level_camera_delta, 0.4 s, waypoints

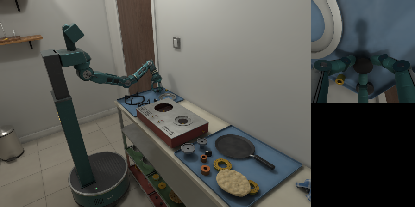R -29 756 1723, 6 100 4, -65 1 76, 32, tips 0 -25 152, 22 12 152, -21 12 152. Base. Camera 789, -3 46 89, 100 7 0

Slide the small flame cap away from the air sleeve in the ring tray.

R489510494500500500485t500512495i483491492m515492493 B500500500
